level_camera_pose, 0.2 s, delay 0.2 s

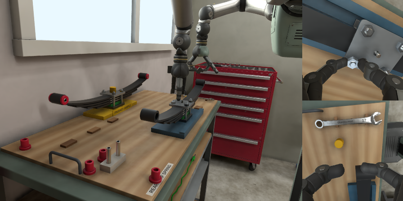R 281 155 1265, 1 100 0, 91 0 -42, 23, tips 0 -21 128, 23 98 133, 0 20 131, -23 102 129. L 131 228 945, 1 100 -8, -8 -7 -99, 13, tips 0 17 144, 23 -95 136, 0 -14 146, -23 -97 134. Base. Camera 343, 1 26 97, 100 -5 0
R570539566501600500591500458023t500500500i500500500m500500500r500500500 L533557486501600492492493401013t500500500i500500500m500500500r500500500 B500500500

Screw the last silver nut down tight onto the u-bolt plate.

Rt500499500i500504496 L533557486501600492437495423000t500497499i500506503m500505499r500503503
